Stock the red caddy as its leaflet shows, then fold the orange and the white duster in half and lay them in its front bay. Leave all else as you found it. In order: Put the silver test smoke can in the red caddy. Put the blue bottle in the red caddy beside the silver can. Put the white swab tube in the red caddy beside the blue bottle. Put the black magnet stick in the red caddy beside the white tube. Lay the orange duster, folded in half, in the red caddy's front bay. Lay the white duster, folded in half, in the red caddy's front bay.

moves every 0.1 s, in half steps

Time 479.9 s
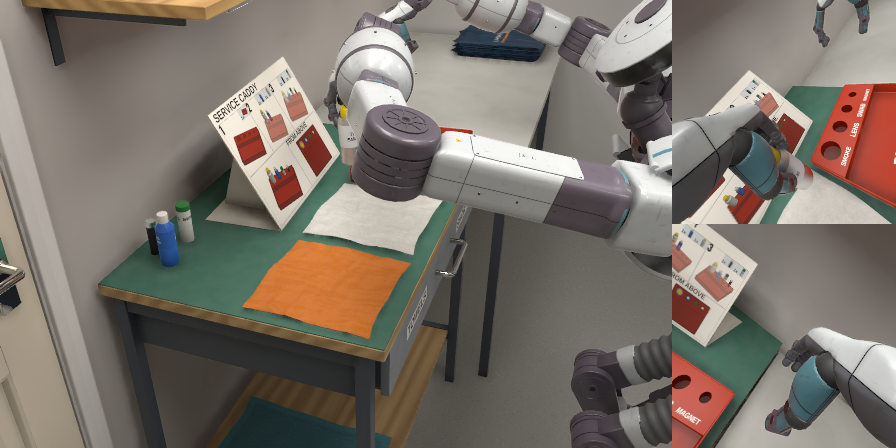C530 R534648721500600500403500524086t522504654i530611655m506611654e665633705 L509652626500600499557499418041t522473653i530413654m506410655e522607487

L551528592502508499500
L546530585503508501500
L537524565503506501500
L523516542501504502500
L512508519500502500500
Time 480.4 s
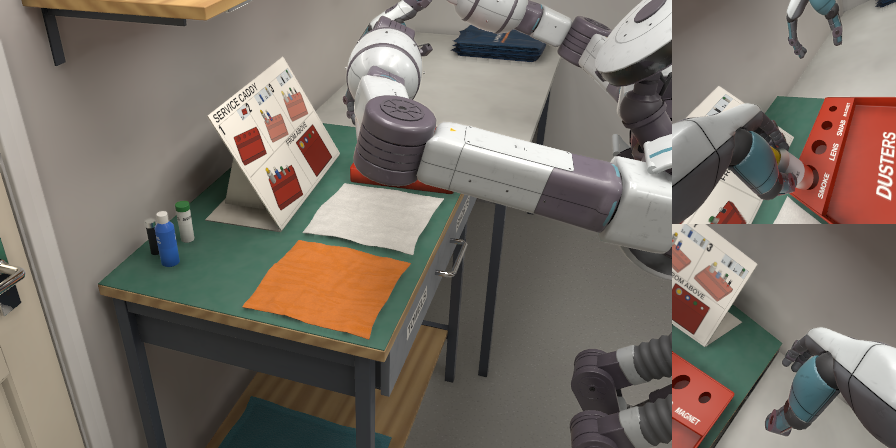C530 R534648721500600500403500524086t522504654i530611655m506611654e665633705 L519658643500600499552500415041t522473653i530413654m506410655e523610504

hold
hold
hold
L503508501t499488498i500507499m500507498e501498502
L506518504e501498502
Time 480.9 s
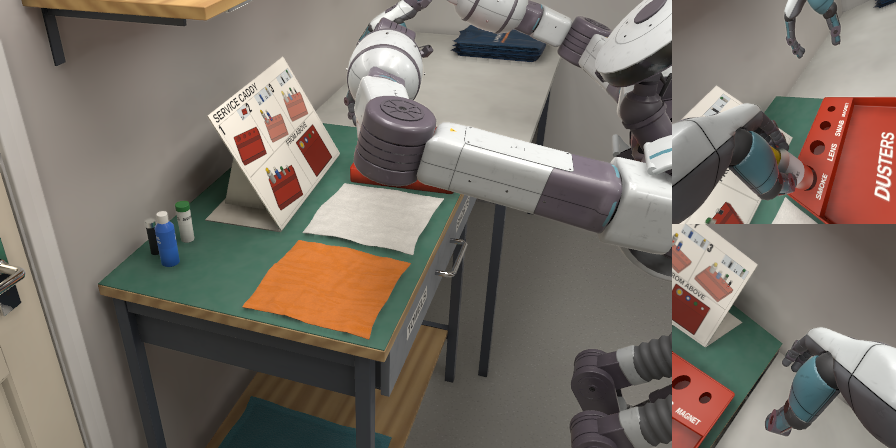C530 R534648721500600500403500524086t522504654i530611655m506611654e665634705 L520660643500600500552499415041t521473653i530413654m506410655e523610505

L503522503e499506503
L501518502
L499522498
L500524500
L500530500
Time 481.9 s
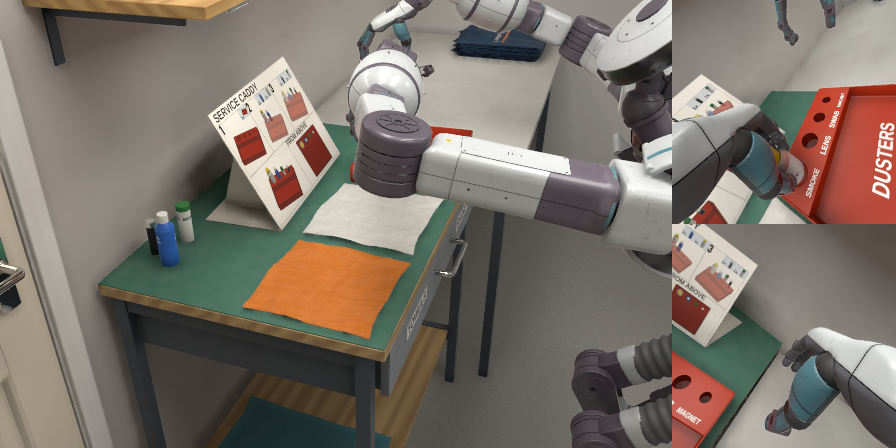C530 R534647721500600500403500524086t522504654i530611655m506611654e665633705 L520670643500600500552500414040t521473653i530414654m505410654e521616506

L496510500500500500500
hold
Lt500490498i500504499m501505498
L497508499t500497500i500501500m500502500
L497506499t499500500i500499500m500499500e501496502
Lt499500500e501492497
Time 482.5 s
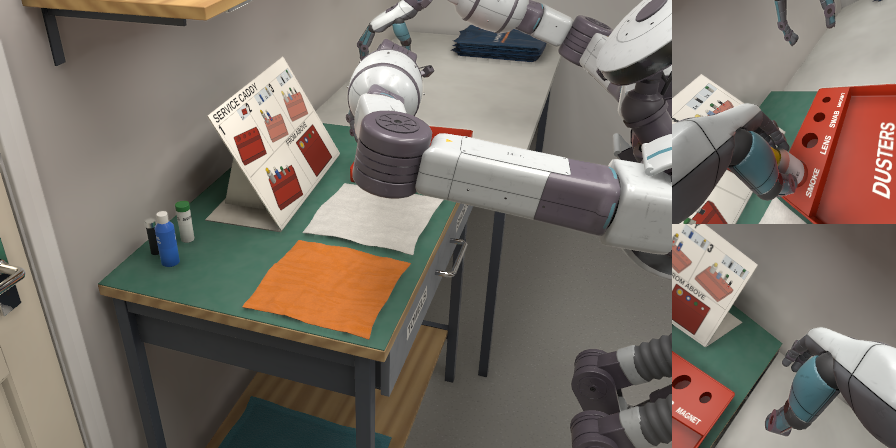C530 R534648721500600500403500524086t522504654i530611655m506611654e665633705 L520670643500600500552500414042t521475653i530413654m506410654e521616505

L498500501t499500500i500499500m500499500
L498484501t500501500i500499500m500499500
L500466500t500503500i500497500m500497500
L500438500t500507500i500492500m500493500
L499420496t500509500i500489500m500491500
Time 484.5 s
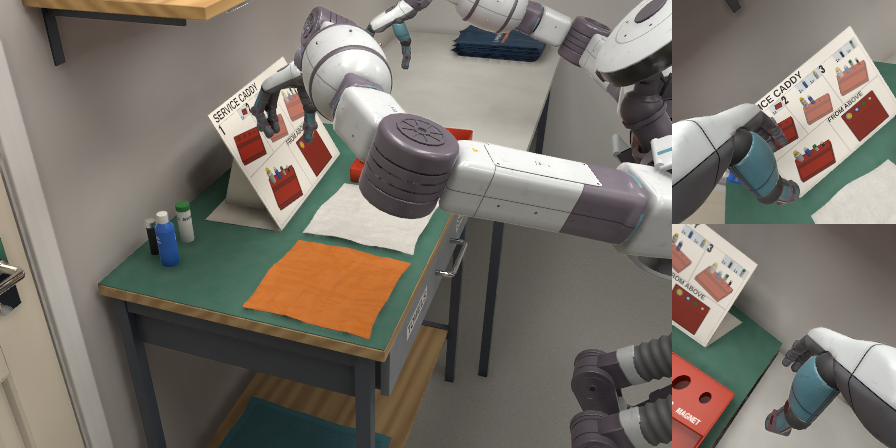C530 R534648721500600500403500524086t522504654i530611655m506611654e665633705 L473641589500600500588500452065t521485653i530399654m505399654e524602465

L419502420500478500500e505506464
L416508424498478501500
L414514429498476501500
L412518436500474500500
L410522441501476502500e496512500
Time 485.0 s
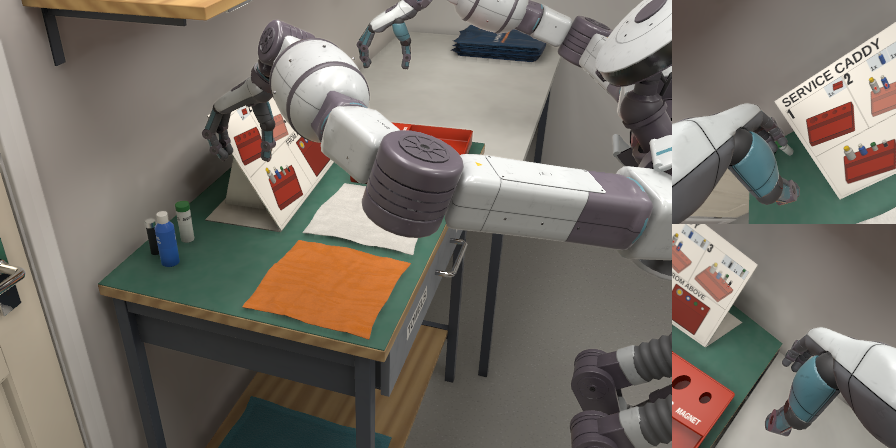C530 R534648721500600500403500524086t522504654i530611655m506611654e665633705 L451644570501600500596499472065t521485653i530399654m505399654e525606458

L408526446499476503500e495512509
L405532451499476503500e492514518
L404538454498476501500e489518528
L403538457499478503500e489516532
L407538461499478503500
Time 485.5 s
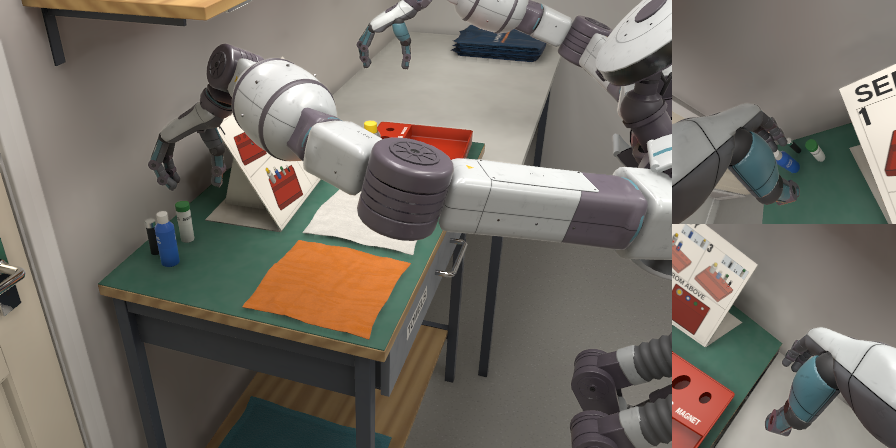C530 R534648721500600500403500524086t522504654i530611655m506611654e665633705 L426652557501600500600499493065t521485653i530399654m505399654e523610463

L415534465501480502500
L434526475501484502500
L454518482499490503500
L478508494499494503500
L495500498499498503500
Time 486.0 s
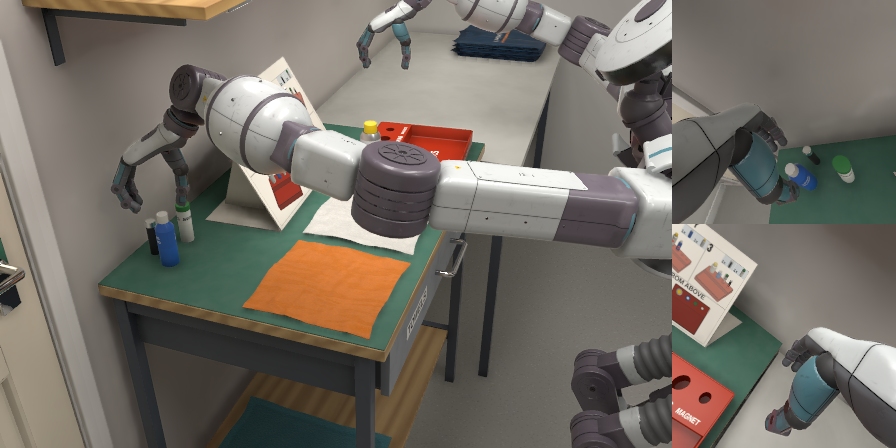C530 R534648721500600500403500524086t522504654i530611655m506611654e665633705 L411658550501600500600499505065t521485653i530399654m505399654e520614472

L501498502
hold
L501504502t500497500i500502500m500502500
L502514499t500494500i500505500m500505500
L502526495
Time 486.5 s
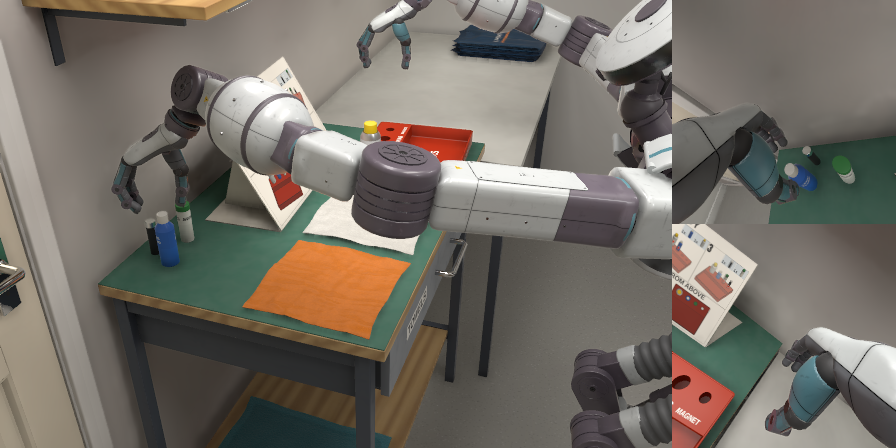C530 R534648721500600500403500524086t522504654i530611655m506611654e665633705 L411659550500600500600500505061t521483653i530401654m505401654e520614471

L502540495i500501500m501500500e499512487
L501552497t501493499i500504500m500501500e497516493
L500558500t500501500i500501500e497526493
L498558501t500496500i500504500m500503500e499526492
L500550500t500503500i500499500m500501500
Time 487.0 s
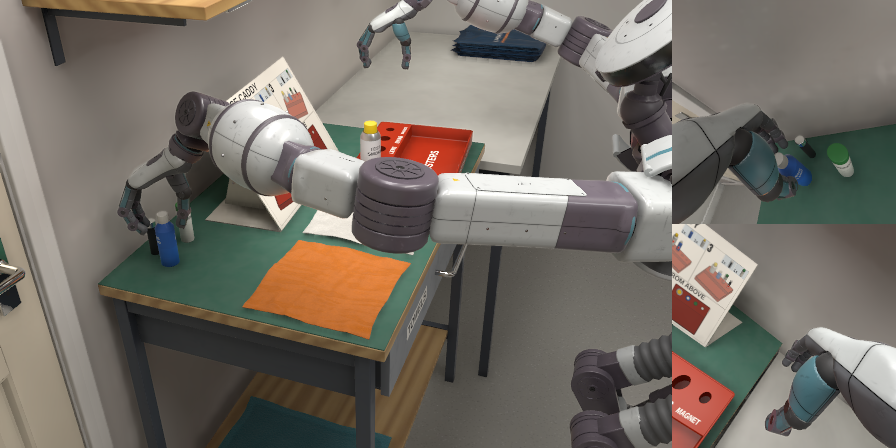C530 R534648721500600500403500524086t522504654i530611655m506611654e665634705 L411672550500600500600500505052t521478653i530405654m506404654e520620469

L501534502i500499500
L500518500
L500506500
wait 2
Lt500498500i500501500m500501500
Lt500495500i500505500m500505500
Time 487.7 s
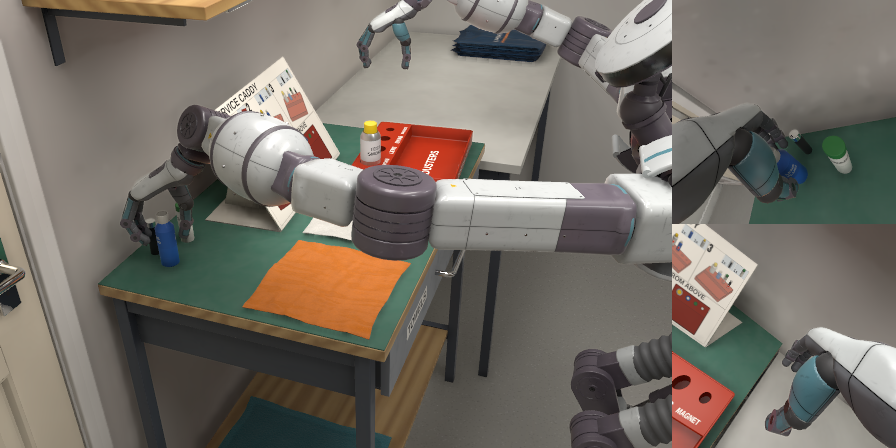C530 R534648721500600500403500524086t522504654i530611655m506611654e665634705 L411677550500600500600500505054t521479653i530405654m506405654e520622469

Lt500491500i500508500m500508500
Lt500489500i500510500m500510500
Lt500490500i500511500m500511500
Lt500502500i499500500m500499500
Lt500500499i500499499m500497499
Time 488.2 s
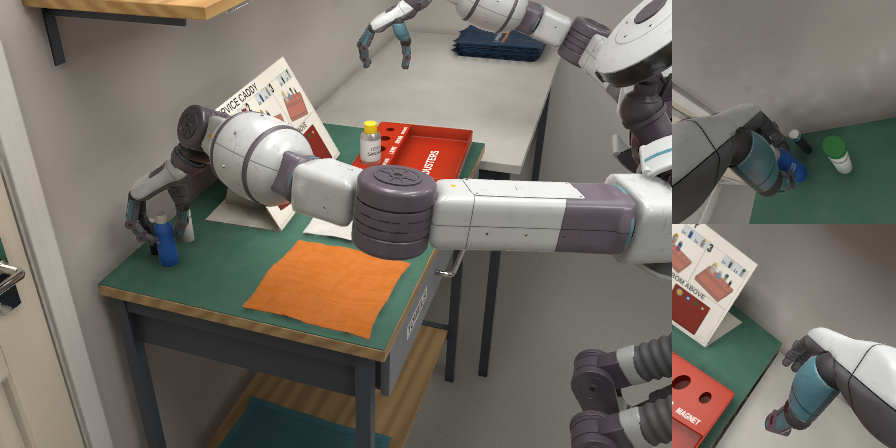C530 R534648721500600500403500524086t522504654i530611655m506611654e665634705 L411677550500600500600500505032t521469653i530416655m506417654e520622469

Lt501494498i500502499m500498499
L500496500t501485497i500510498m500507499
L500484500
L503466501i500510498
L518448508500502500500
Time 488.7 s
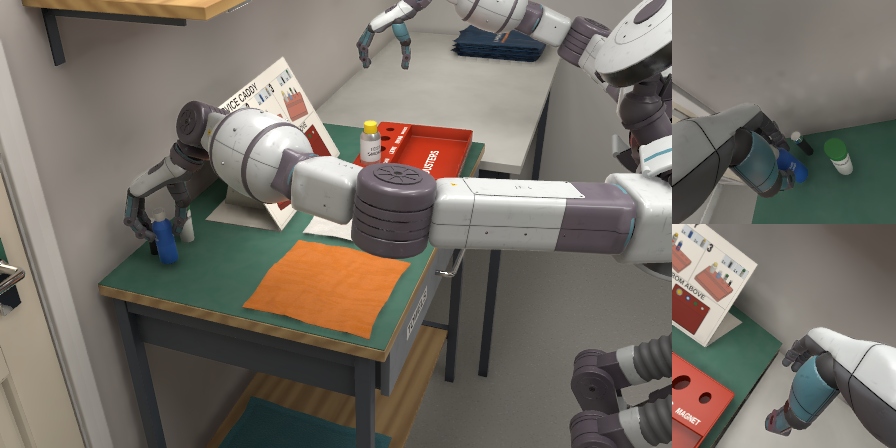C530 R534648721500600500403500524086t522504654i530611655m506611654e665634705 L411674550500600500600500505029t521467652i530416654m506418654e520621469

L538440519500506500500e507464486
L562442531500510500500t501488498i499509498
L579448542500512500500
L589456546500514500500
L590456548499514498500e511472478
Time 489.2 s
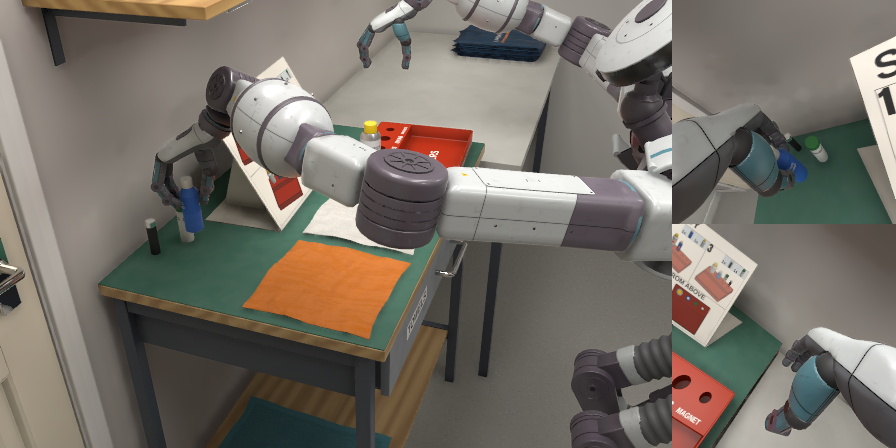C530 R534648721500600500403500524086t522504654i530611655m506611654e665633705 L427660558499600500600501497029t521467653i530417654m506418654e522613463

L591458546499514498500e508468488
L591454550499514498500e511470489
L591458550499514498500e507474497
L589456555501516497500e506474504
L588460560501516497500e504476511
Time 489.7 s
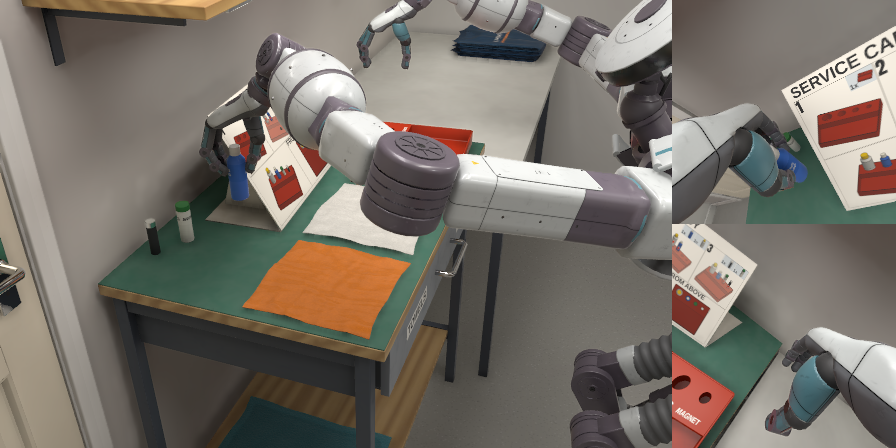C530 R534647721500600500403500524086t522504654i530611655m506611654e665633705 L451649571499600500599501484029t521467653i530416654m506418654e524605460

L586466565499516498500e503476523
L580468572499516498500e502474532
L575470576499514498500e499480541
L573474581499514498500e498482550
L569480587501516497500e499482556
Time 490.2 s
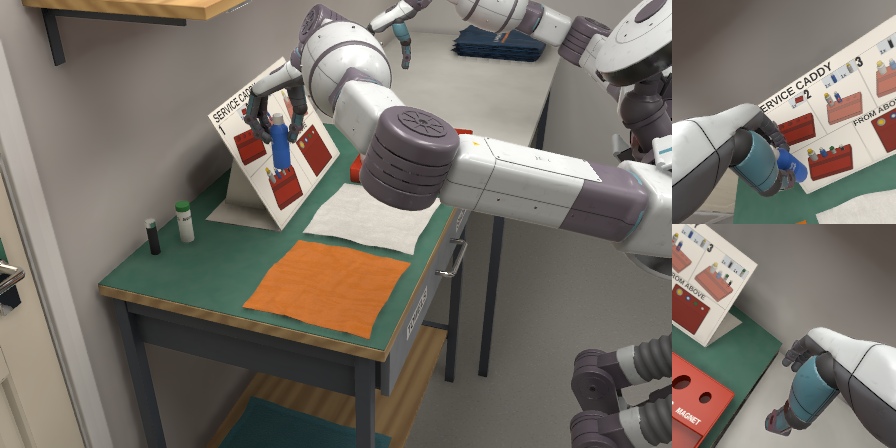C530 R534648721500600500403500524086t522504654i530611655m506611654e665633705 L472641589500600499596500471029t521467653i530416654m506418654e524600469

L562484592502516499500e499484563
L556488594500516500500e499488569
L553494597500516500500e499496574
L548498599500514500500e502494581
L542502602500514500500e503500585
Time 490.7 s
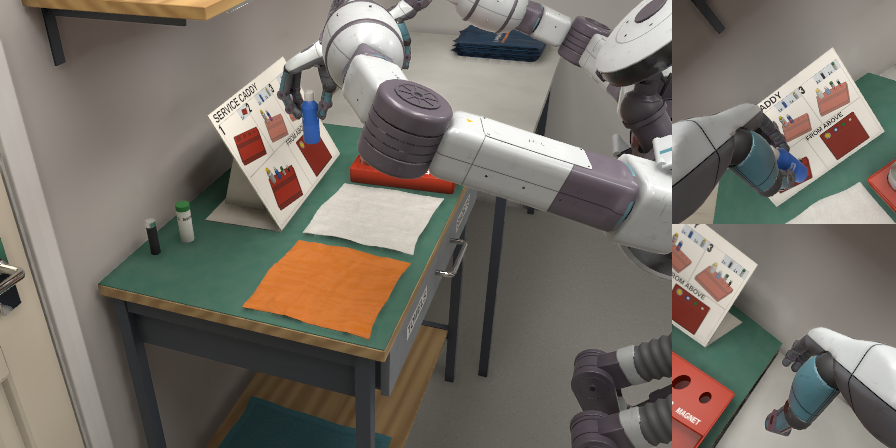C530 R534648721500600500403500524086t522504654i530611655m506611654e665633705 L487638614500600499590500457029t521467653i530417654m506418654e525597488

L539500605502514499500e507500588
L539504605502514499500e509504589
L539504603501514502500e515500587
L540508602501514502500e517506586
L545512598502516499500e517510581
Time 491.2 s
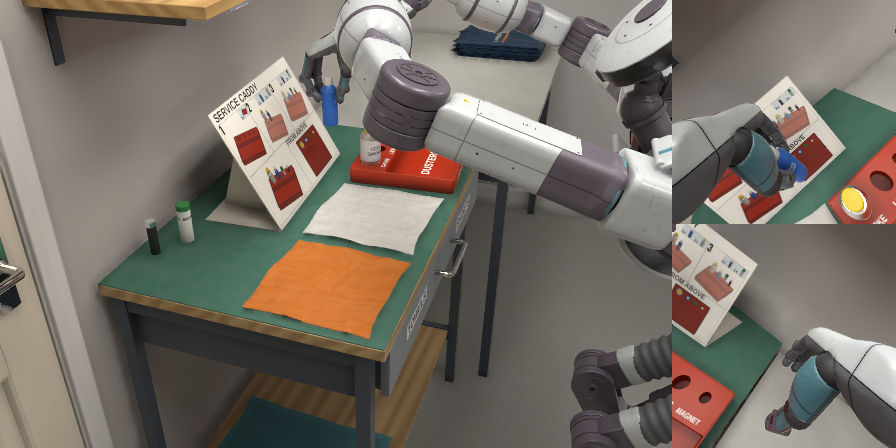C530 R534648721500600500403500524086t522504654i530611655m506611654e665633705 L497639641500600499584499446029t521467653i530416654m506418654e528597512

L553524591502516499500
L560538580501518502500
L568552563501518502500
L572562547503516501500e502526527
L573568527502516499500e497526514
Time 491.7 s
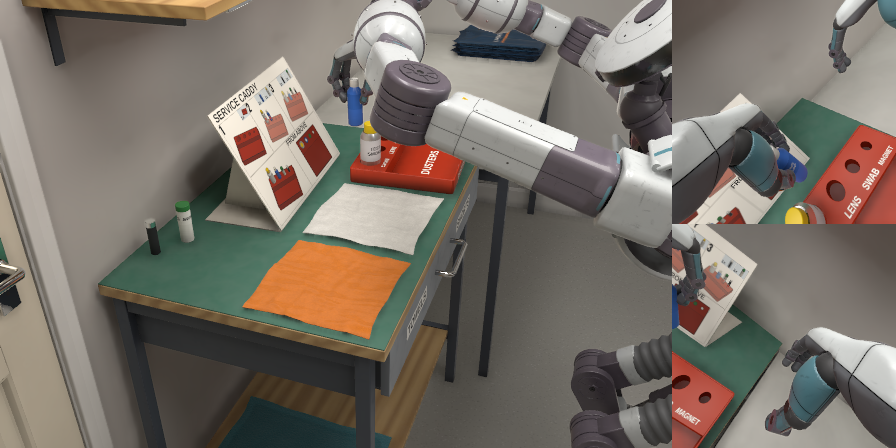C530 R534648721500600500403500524086t522504654i530611655m506611654e665634705 L513650660500600499575500434029t521467653i530416654m506418654e531603527

L566568510502514499500e493526503
L550552502502510499500
L533536498500506500500
L516518498500504500500
hold
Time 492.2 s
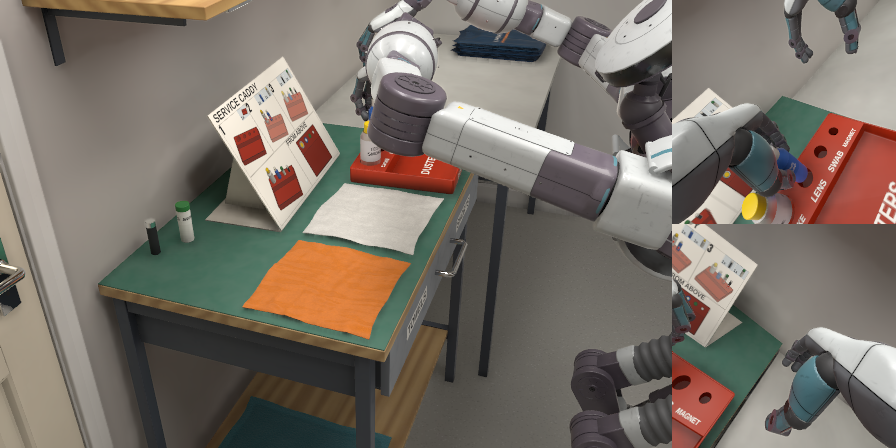C530 R534648721500600500403500524086t522504654i530611655m506611654e665634705 L525663662499600500569500428029t521467653i530417654m506418654e529608527

hold
L499498498499500498500
hold
hold
L502508499
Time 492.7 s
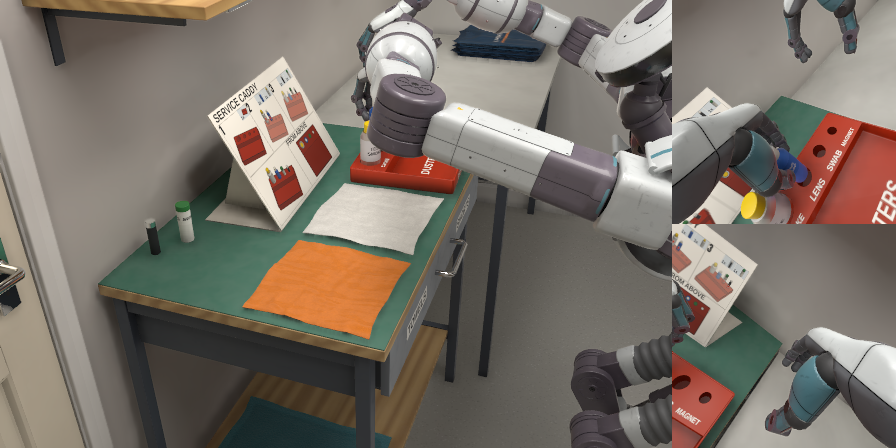C530 R534648721500600500403500524086t522504654i530611655m506611654e665634705 L525663661500600500569500428029t521467653i530417654m506418654e529608527

L505518496
L505522496
L503522497
L502522499
L500524500e498508501
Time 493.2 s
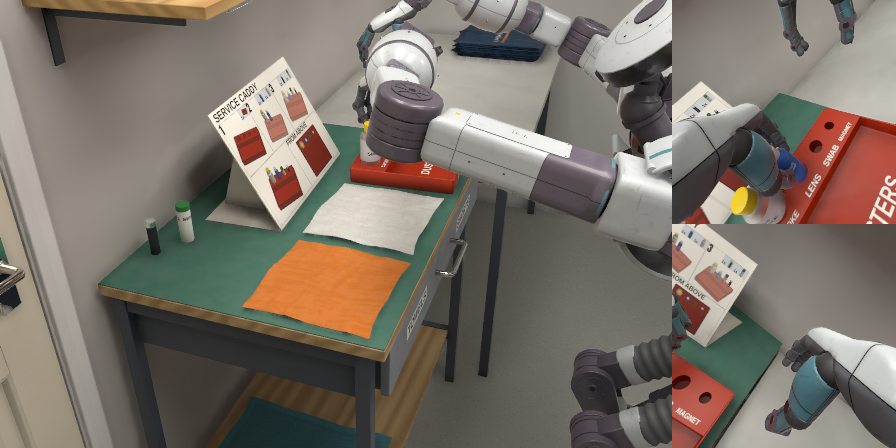C530 R534648721500600500403500524086t522504654i530611655m506611654e665634705 L526668661500600500569500428029t521467653i530417654m506418654e528611526

L500530500e497510499
L500534500e497512499
L500534500
L498522501
L500510500
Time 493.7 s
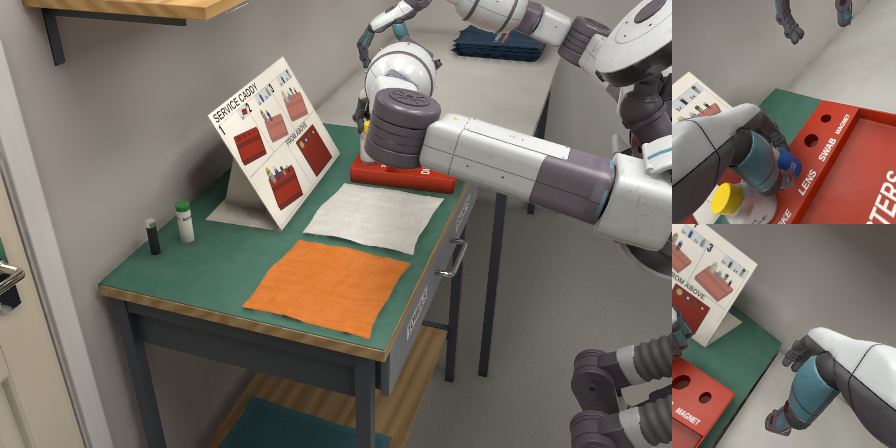C530 R534648721500600500403500524086t522504654i530611655m506611654e665633705 L526675661500600500569500428029t521467653i530417654m506418654e528614526

hold
hold
hold
L498500501t501491498i500507499m500502500
L500498500t500497500i500502500m500501500
Lt500501500i500499500m500499500
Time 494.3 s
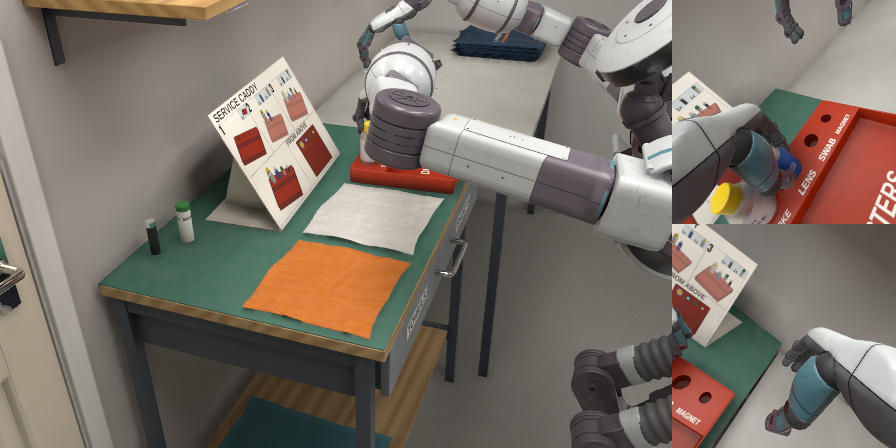C530 R534648721500600500403500524086t522504654i530611655m506611654e665633705 L526675661500600500569500428030t521467653i530416655m505418654e528614526

L500496500
L500484500i500499500m500499500
L500464500t500501500i500499500m500499500
L500438500t500503500i500497500m500497500e507466495
L499420496t500507500i500493500m500493500e508458493
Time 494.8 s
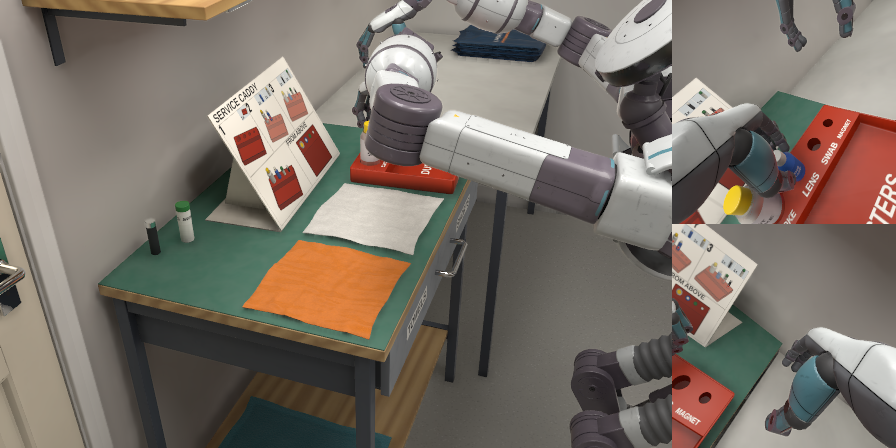C530 R534648721500600500403500524086t522504654i530611655m506611654e665633705 L526670661500600500569500428034t521469653i530414655m505416654e528611526

L493414481t500510500i500490500m500490500e505454479
L485420461t500509500i500492500m500490500
L471432436500498500500
L464442420e484476422
L458450409500498500500e485476413
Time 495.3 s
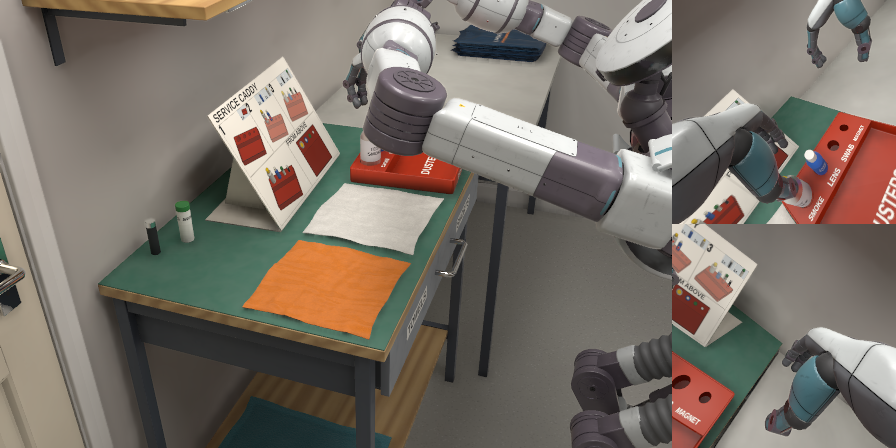C530 R534648721500600500403500524086t522504654i530611655m506611654e665633705 L521649649500600500570500428056t521480653i530404655m505403654e527602514

L459450408500498500500e488478410
L459452408e490484416
L458454409497498499500e493488412
L452464407497498499500e495494416
L448470407e497498415
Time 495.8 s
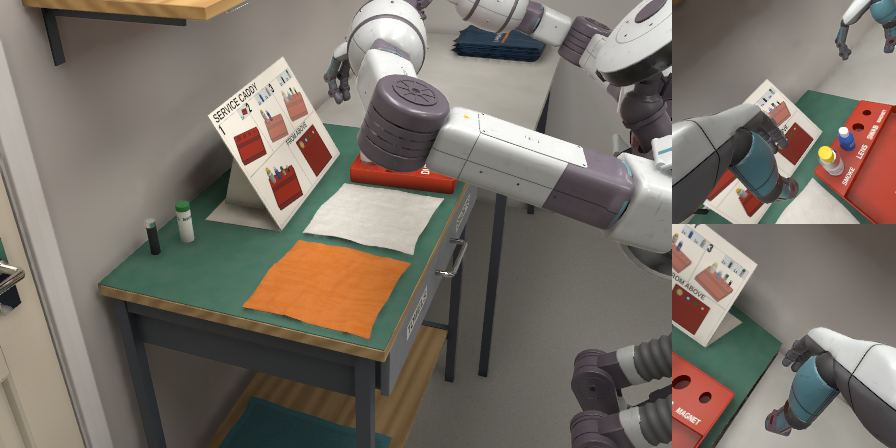C530 R534648721500600500403500524086t522504654i530611655m506611654e665633705 L509637625499600500571501429057t521481653i530403655m505403654e524598491

L445476405499498498500e498502415
L444480406e501504416
L442490407500496500500e502512418
L438498408e503516421
L436506409e505520425
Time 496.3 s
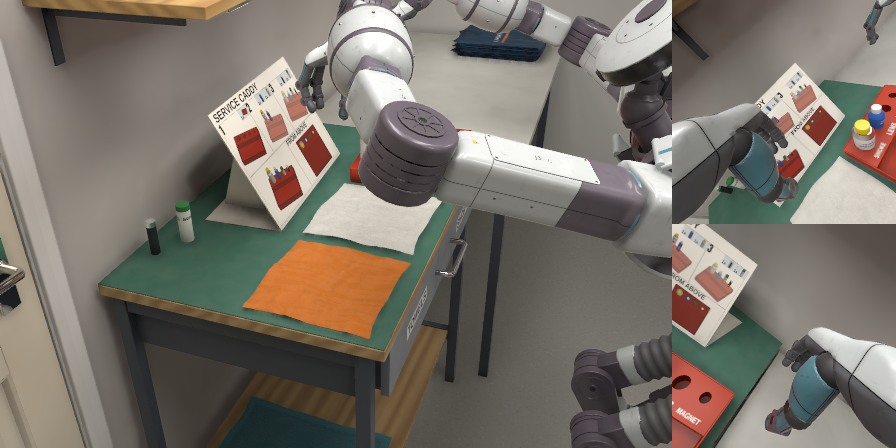C530 R534648721500600500403500524086t522504654i530611655m506611654e665633705 L496633603500600501572501431057t521481653i530403655m505403654e524600468

L435510412499498498500e506522429
L431516413e505526438
L428518417498498501500e506526444
L422524423498498501500e506526450
L417526432500498500500e504526462
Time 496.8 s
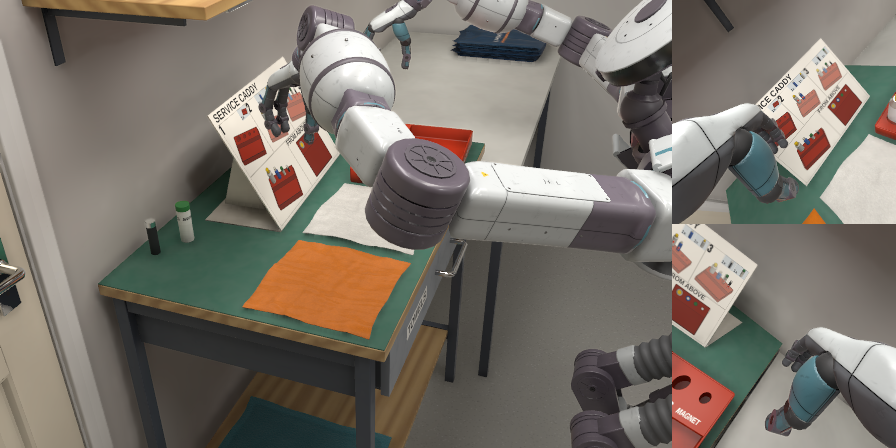C530 R534647721500600500403500524086t522504654i530611655m506611654e665633705 L476637579500600500573500432057t521481653i530403655m505403654e526607452

L413532442500498500500
L408536452500496500500
L403540467
L401546479e487526522
L400548492499498503500e484524536
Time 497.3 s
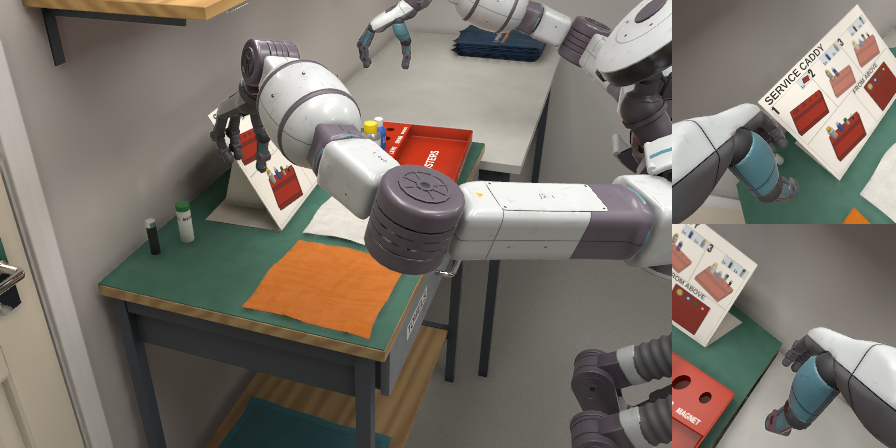C530 R534647721500600500403500524086t522504654i530611655m506611654e665633705 L454646568501600500575500433057t521481653i530403655m505403654e524615451

L400548503e484522547
L402552513501498502500e478528565
L405548520501496502500e481522572
L407548522
L416542520
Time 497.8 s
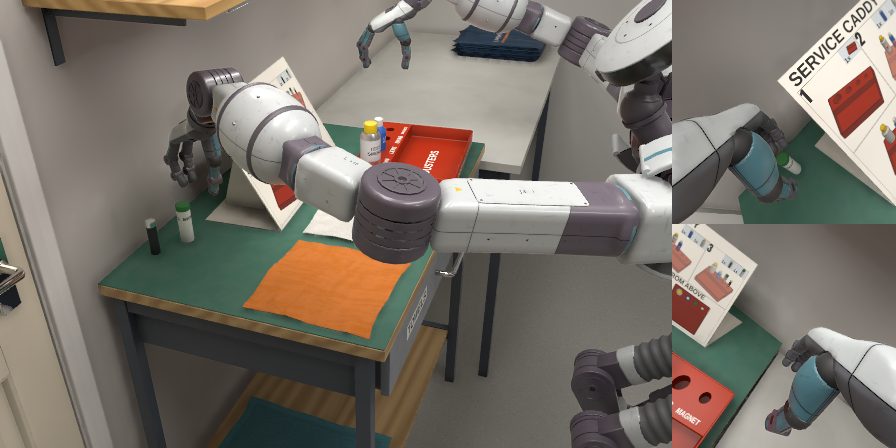C530 R534647721500600500403500524086t522504654i530611655m506611654e665633705 L426660570501600500576499435057t521481653i530403655m505403654e520621468

L436534517
L456522513
L479510506
hold
L500498500
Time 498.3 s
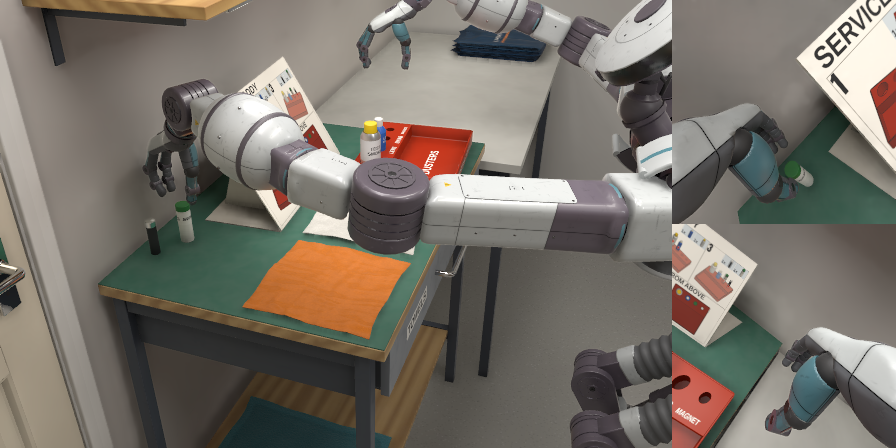C530 R534648721500600500403500524086t522504654i530611655m506611654e665633705 L416665572500600500576500435057t521481653i530403655m505403654e518625478

L500498500500498500500
hold
L501500502500500500500
L501502502t500496500i500502500m500501500
L502512499t500494500i500505500m500505500
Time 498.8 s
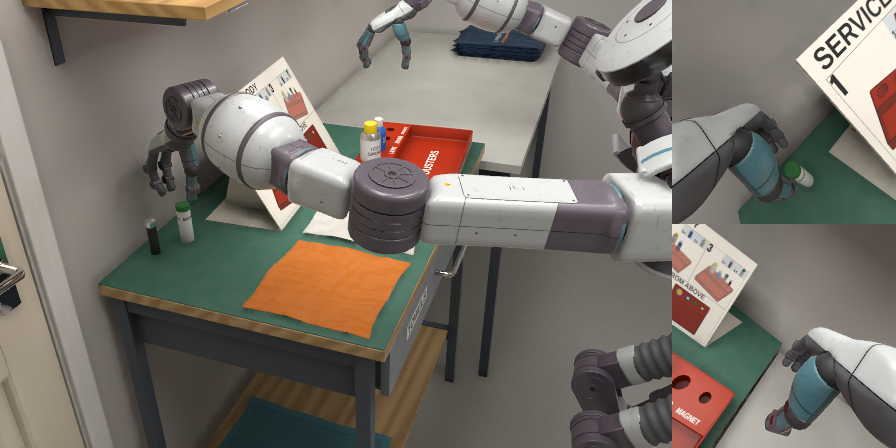C530 R534648721500600500403500524086t522504654i530611655m506611654e665633705 L416665572500600500576500435056t521480653i530404655m505403654e518625479

L504528500i500505500
L502546499t500499500i500501500m501500500e501516487
L500556500t501496500i500503500m501500500
L500550500t501500500i500501500m500501500
L501538502t500497500i500503500
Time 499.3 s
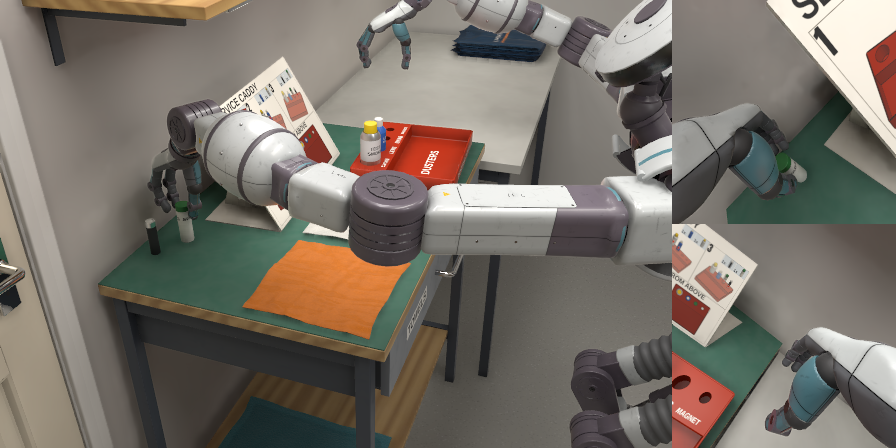C530 R534648721500600500403500524086t522504654i530611655m506611654e665634705 L416675572500600500576500435046t521474653i530409655m506406654e518630477

L500520500t500501500i500499500m500502500
Li500499500
Li500499500
hold
Lt500498500i500502500m500501500
Lt500495500i500506500m500505500
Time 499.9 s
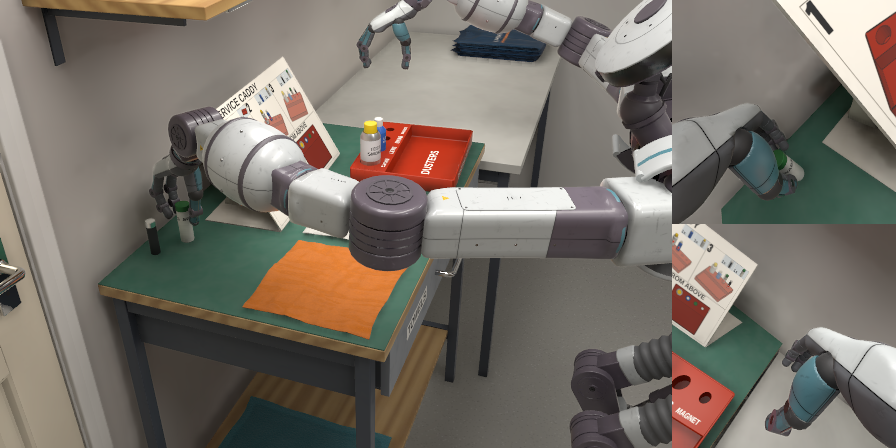C530 R534648721500600500403500524086t522504654i530611655m506611654e665634705 L416679572500600500576500435043t522474653i530410655m506409654e518631476

Lt500492500i500509500m500508500
Lt500490500i500510500m500510500
Lt500489500i500511500m500511500
Lt500491500i500506500m500505500
Lt500502500i500501500m500505500
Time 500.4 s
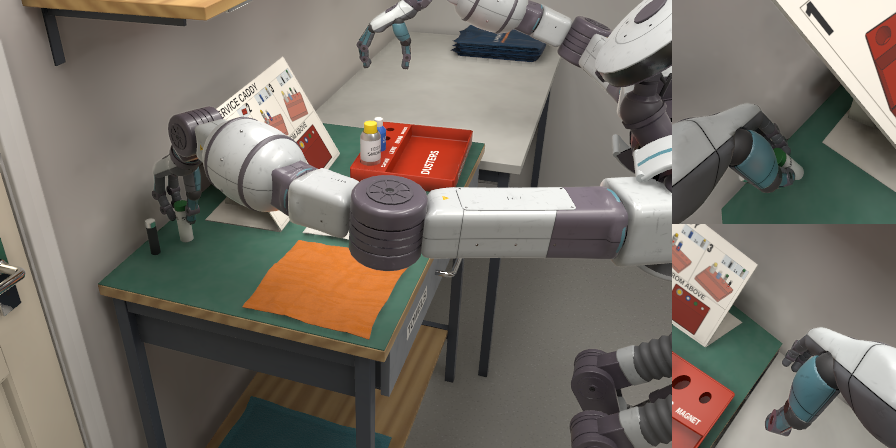C530 R534648721500600500403500524086t522504654i530611655m506611654e665634705 L416678572500600500576500435022t521464654i530421656m506422655e518631476

Lt500497499i500505499m500501500
Lt501491497i500508498m500502499
Lt501485496i499510497m500502498
L500498500
L500482500i499510497m500504499
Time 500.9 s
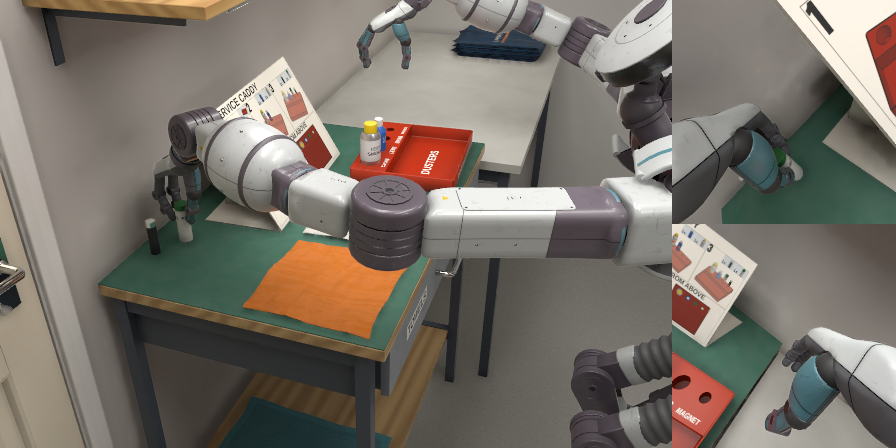C530 R534648721500600500403500524086t522504654i530611655m506611654e665634705 L416678572500600500576500435020t521463653i530422655m506423654e518631476

L504464500t502486497
L523446497i500511497
L545436493e508464456
L570434487500502500500t502485496e512462433
L590440484e515464423
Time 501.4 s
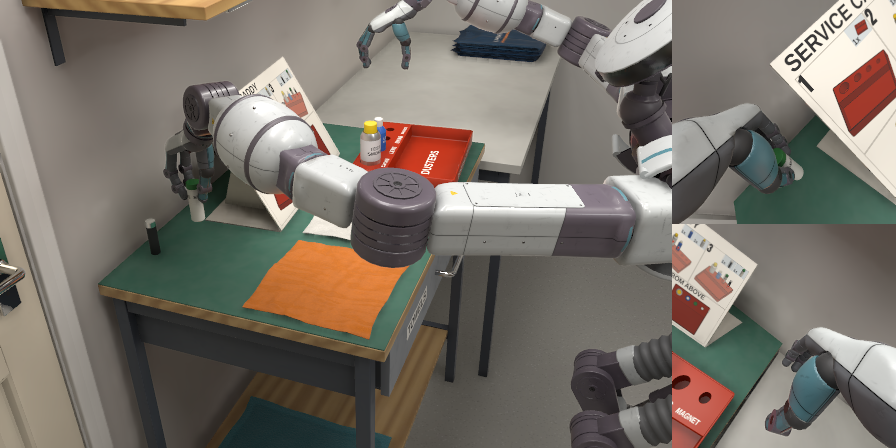C530 R534648721500600500403500524086t522504654i530611655m506611654e665633705 L427664571499600500576500435020t521463653i530422655m506423654e519624468

L600448482499502498500e520468419
L602448486499502498500e520466430
L602450496499504498500
L601450510
L599454532
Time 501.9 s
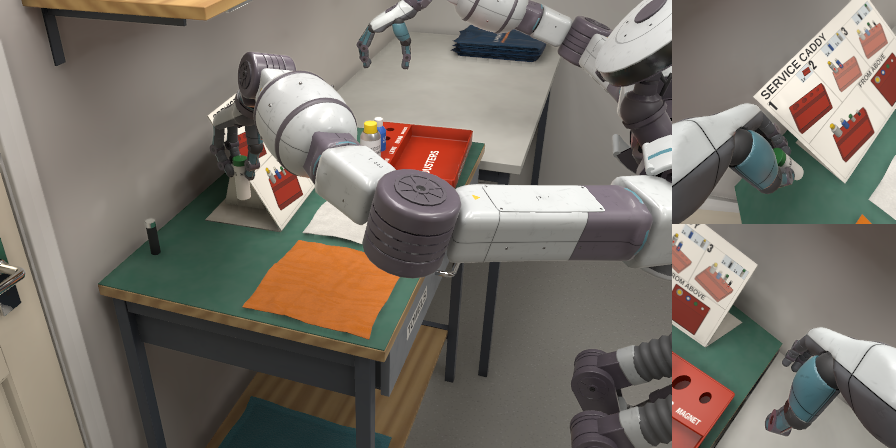C530 R534648721500600500403500524086t522504654i530611655m506611654e665633705 L453650569499600500575501434020t521463653i530422655m506423654e524616451

L593462551499504498500e505468507
L583472573e496472534
L569480587e491478553
L556488598501502497500e489478569
L548494606501504497500e487482582
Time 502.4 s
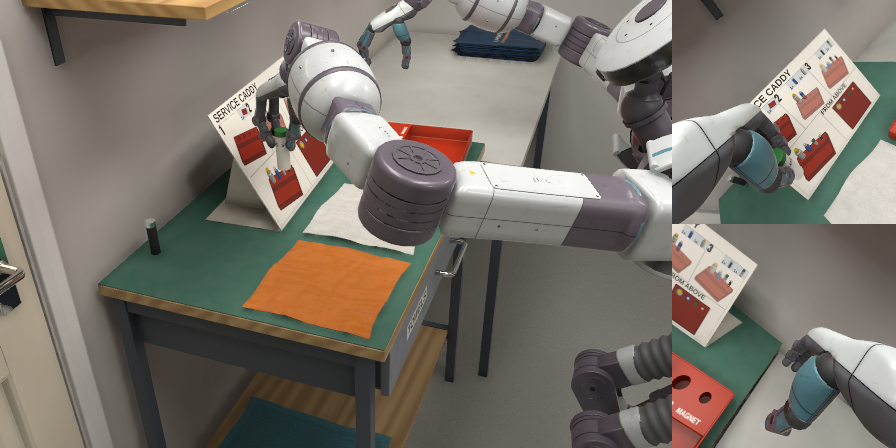C530 R534648721500600500403500524086t522504654i530611655m506611654e665633705 L472645590500600500573500432020t521463653i530422655m506423654e523610460

L545496607e490484588
L543498608e492486594
L542498606500502500500e496488592
L542496606e500486592
L542496606500504500500e503490595
